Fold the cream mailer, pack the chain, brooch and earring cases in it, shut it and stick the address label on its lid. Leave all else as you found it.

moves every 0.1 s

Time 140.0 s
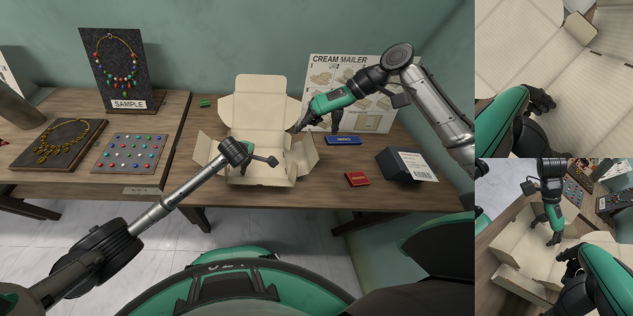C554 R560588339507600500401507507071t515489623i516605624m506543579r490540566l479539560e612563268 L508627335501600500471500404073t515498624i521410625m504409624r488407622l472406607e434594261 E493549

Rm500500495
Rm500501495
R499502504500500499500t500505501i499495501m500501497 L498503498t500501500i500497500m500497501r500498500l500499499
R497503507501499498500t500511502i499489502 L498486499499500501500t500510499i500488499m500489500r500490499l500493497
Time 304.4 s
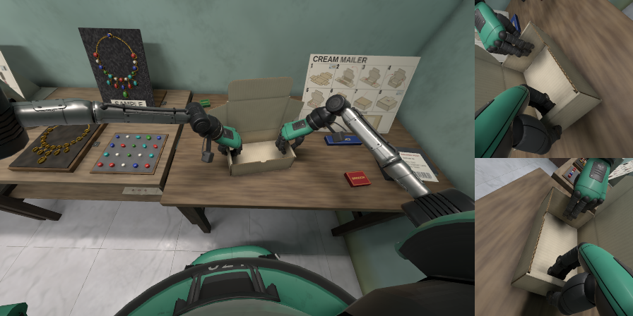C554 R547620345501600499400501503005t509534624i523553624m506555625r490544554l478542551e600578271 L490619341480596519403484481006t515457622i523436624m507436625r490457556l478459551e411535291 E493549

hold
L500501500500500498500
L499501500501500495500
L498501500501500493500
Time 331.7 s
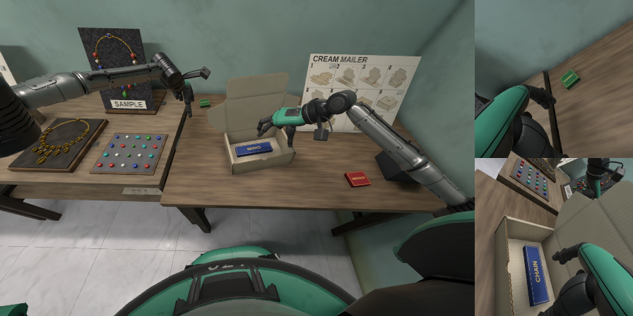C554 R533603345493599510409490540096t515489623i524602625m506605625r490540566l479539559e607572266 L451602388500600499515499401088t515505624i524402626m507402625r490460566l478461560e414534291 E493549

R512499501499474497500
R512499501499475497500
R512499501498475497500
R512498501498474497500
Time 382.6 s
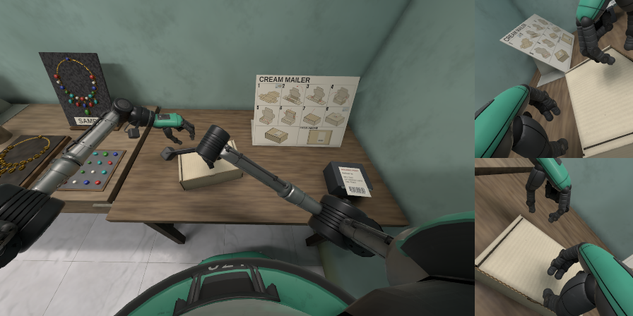C552 R479612331501600499475502597017t516536621i523568624m506569623r491540563l479539557e559594276 L446614362523597505411523461036t515479624i524427625m506428625r490460566l479461560e402570271 E493549

R557496505507500502500i501508502r500500502l500500502 L477476478496486513500m500499500
R556497505508501501500 L476479476495485514500
R556497505508501501500m500502501r499500501l500500501 L478482478495486513500
R556498505508501502500 L487488487497491508500
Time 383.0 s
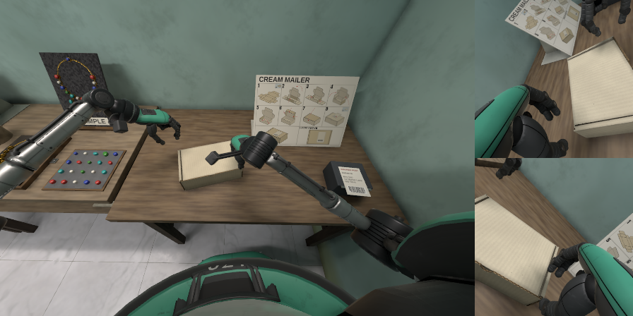C552 R503611334498600510476490597042t515518624i524575626m507575625r490540565l479539559e582593267 L435604353502600502419503442037t515479624i523427625m506427625r490460566l479461560e388564261 E493549

R552498505507500502500r500500501
R533498503504500501500 L500500500
hold
hold
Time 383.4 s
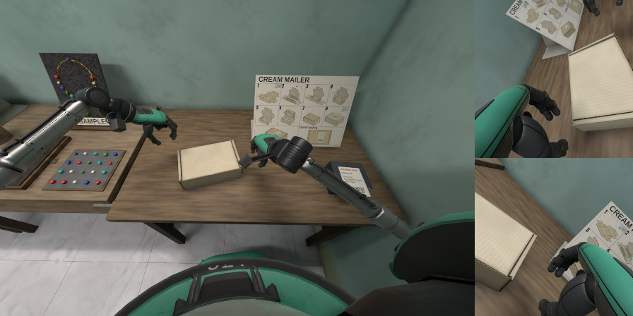C552 R517610335496599516477483596043t515518624i524575626m507576625r490540566l478539559e595588259 L433603352500600501421500439037t515479624i523427625m506427625r490460566l479461560e387563260 E493549

R499500500500500499500
R500500500
hold
L501499500
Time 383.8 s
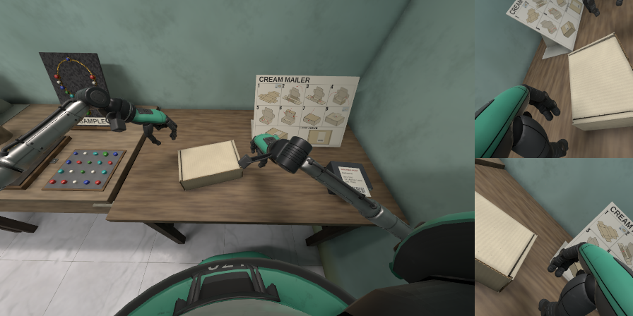C552 R518610335497599516476483596043t515518624i524575626m507576625r490540566l479539559e595588259 L434603352500600501421500439037t515479624i523427625m506427625r490460566l479461560e387563260 E493549

L501499499
L500499499
hold
hold
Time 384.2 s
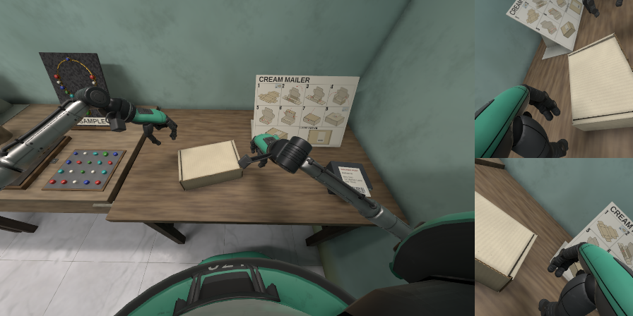C552 R518610335497599516476483596043t515518624i524575626m507576625r490540566l479539559e595588259 L434603352500600501421500439037t515479624i523427625m506427625r490460566l479461560e387563260 E493549

hold
B498502496
B494508484
B488518467
L498499498500500500500 B483526451
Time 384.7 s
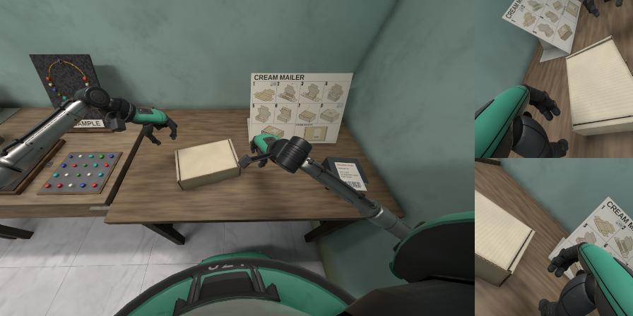C552 R517610335496599516476484596043t515518624i524575626m507576625r490540566l479539559e594588258 L433603351500600500420500439037t515479624i523427625m506427625r490460566l479461560e386563259 E493549

L497499497 B479532440
B477534436
B478533437
B481530443
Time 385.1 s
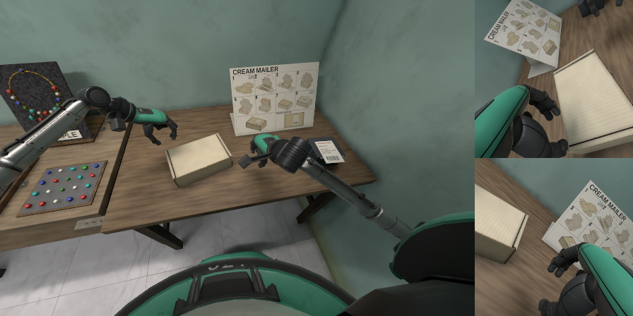C552 R518610336497599517476483596043t515518624i524575626m507576625r490540566l479539559e595588257 L434603352500600501421500439037t515479624i523427625m506427625r490460566l479461560e387563262 E493549

B485524455
B490515471
hold
hold
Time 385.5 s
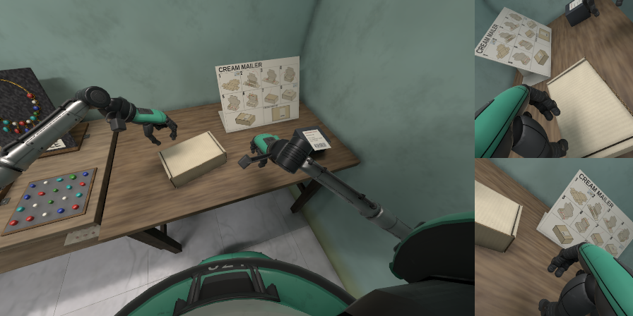C552 R518610336497599517476483596043t515518624i524575626m507576625r490540566l479539559e596588260 L434603352500600501421500439037t515479624i523427625m506427625r490460566l479461560e388563261 E493549

hold
hold
hold
R522498501503500501500t500501500i500498500m500498500
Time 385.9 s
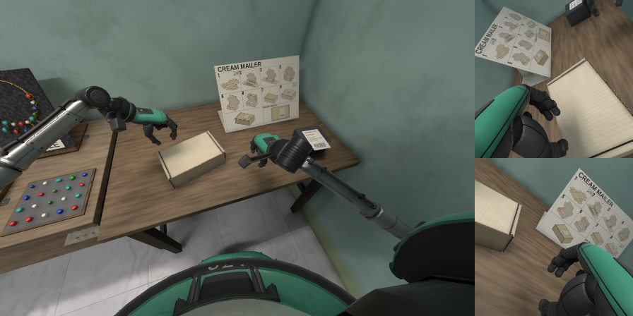C552 R518610335497599516476483596043t515518624i524575626m507576625r490540566l479539559e595588259 L434603352500600500421500439037t515479624i523427625m506427625r490460566l479461560e387563260 E493549

R546498504506501502500m500499500
R557498505508501502500t501510499i499494499m500495499r500500499l500500499
R557497505508501502500t500502500i500498500m500497500r499500500l501500500
R556497505508500502500t500505499i500496499m500497499
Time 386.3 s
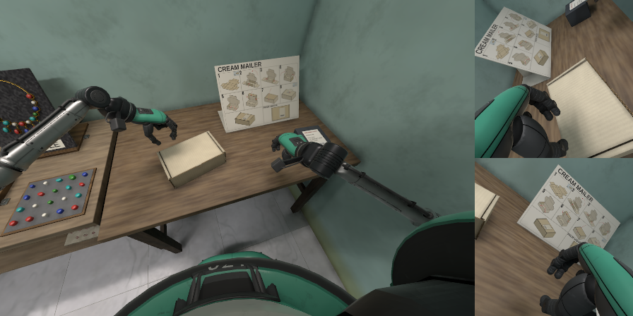C552 R536610338495597525478474594034t516523624i523571625m507572625r490540566l478539559e613573247 L434603352500600500421500439037t515479624i523427625m506427625r490460566l479461560e387563260 E493549

R553497506508500501500t499498500i500501500m500500501l500500501e533443478
R548497505507500501500i500501500e519462474
R545498505507500502500t500498501r501500500e505488466
R549499505507501502500m500500499e499498463
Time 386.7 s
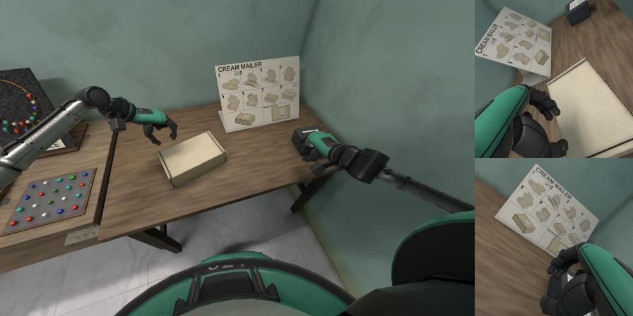C552 R560608341491593537479462590035t515522624i523571625m507572626r490540566l478539560e622557235 L434603352500600500421500439037t515479624i523427625m506427625r490460566l479461560e387563260 E493549

R554498505507502501500m500500499
R557497505508502501500
R556498505508501501500
R541498504506501501500
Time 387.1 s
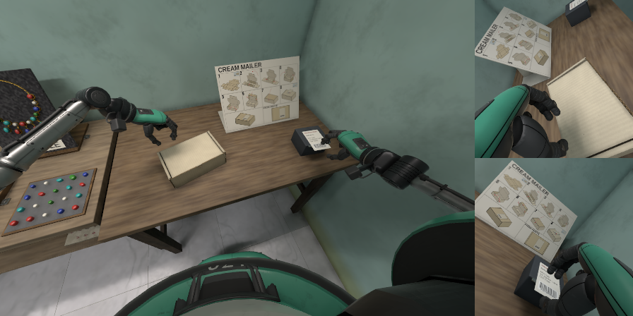C552 R581607343490588546481453586035t515522625i523571625m507572625r490540566l478539560e622554224 L434603352500600500421500439037t515479624i523427625m506427625r490460566l479461560e387563261 E493549

R519499502
hold
hold
R501501500502500500500
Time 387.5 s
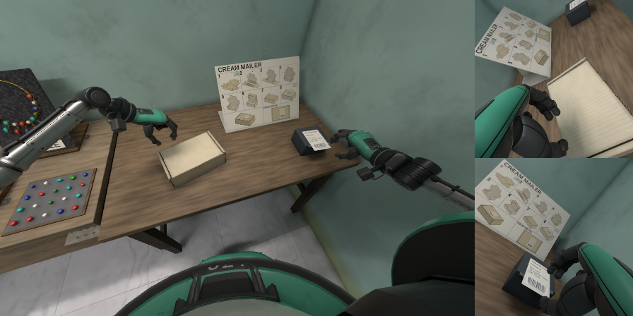C552 R589607344490586549482450585035t515522625i523571625m507572625r490540566l478539560e622553223 L434603352500600500421500439037t515479624i523427625m506427625r490460566l479461560e387563260 E493549

R505512499510500502500
R509523497519500504500
R507529498524499505500
R505530501524499505500
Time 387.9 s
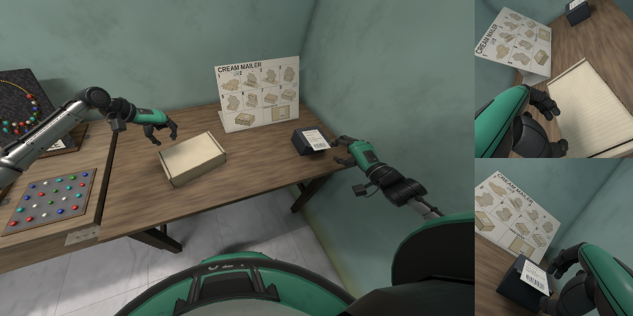C552 R591614344486572568484431570035t515522625i523572625m507572625r490540566l478539560e611572216 L434603352500600500421500439037t515479624i523427625m506427625r490460566l479461560e387563261 E493549

R501528509520500505500
R497523516516500504500
R495513520509500502500
R495504521503500501500
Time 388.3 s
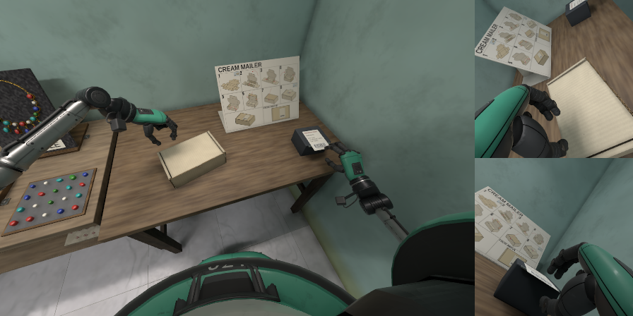C552 R590623350482553583488415552035t515522625i524572625m507572625r490540566l478539560e599587222 L434603352500600500421500439037t515479624i523427625m506427625r490460566l479461560e387563260 E493549

R496500521
R497499519
R498499512
hold
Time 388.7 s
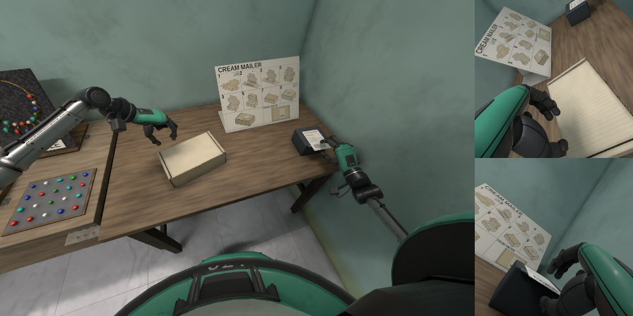C552 R589623358482553583488415552035t515522625i523572625m507572625r490540566l478539560e598589229 L434603352500600500421500439037t515479624i523427625m506427625r490460566l479461560e387563260 E493549

hold
hold
hold
hold
R501500499
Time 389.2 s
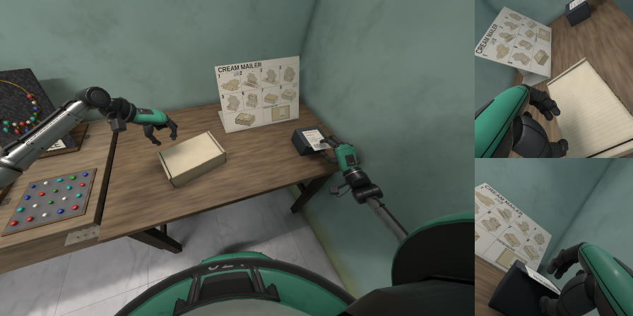C552 R588623358482553583488415552035t515522625i524572625m507572625r490540566l478539560e598589229 L434603352500600500421500439037t515479624i523427625m506427625r490460566l479461560e387563260 E493549

hold
hold
hold
R499501503t500506500i500496500m500496500
R498502505501501500500
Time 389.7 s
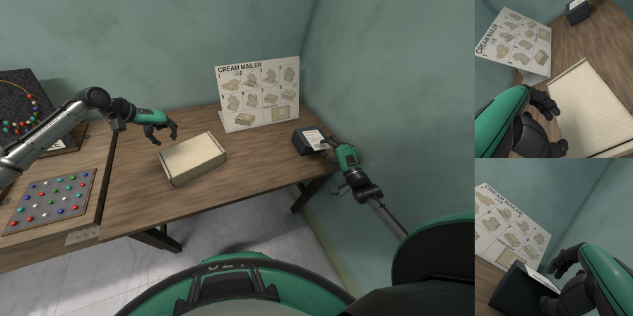C552 R589624359482553583488415552032t515523625i524571625m507571625r490540566l478539560e598589229 L434603352500600500421500439037t515479624i523427625m506427625r490460566l479461560e387563261 E493549

R499502504t500505500i500496500m500496500
Rt500505500i500496500m500496500
Rt500505500i500496500m500496500
Rt500504500i500496500m500496500
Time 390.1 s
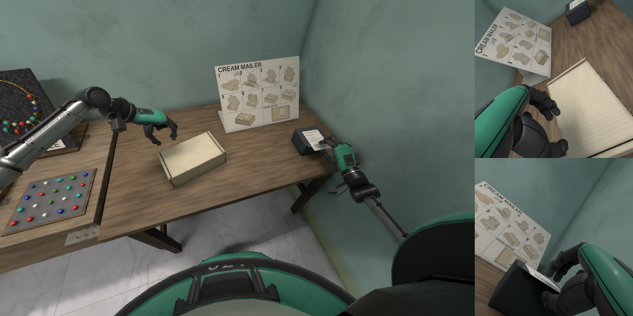C552 R588624360482553583489415551020t515530625i524565625m506565625r490540566l478539560e597590230 L434603352500600500421500439037t515479624i523427625m506427625r490460566l479461560e387563260 E493549

Rt500505500i500496500m500496500
Rt500505500i500495500m500496500
Rt500505500i500495500m500495500
Rt500505500i500495500m500495500
